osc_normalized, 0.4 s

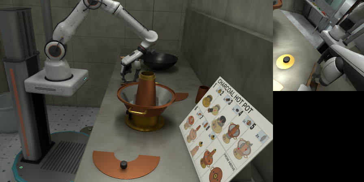R 486 125 61, 0 0 -100, -91 -41 0, 28, tips 21 32 177, 21 101 178, 9 63 91, -14 59 82, -31 59 74. Base. Camera 722 -1215 593, -13 90 -41, 99 16 4

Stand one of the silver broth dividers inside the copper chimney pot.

[-0.009, -0.121, 0.461, -0.086, -0.065, -0.082, 0.80, 0.000, 0.000, 0.000, 0.000, 0.000, 0.000, 0.000, 0.000, 0.000, 0.000, 0.000, 0.000, 0.000, 0.000, 0.000, 0.000, 0.000, 0.000]
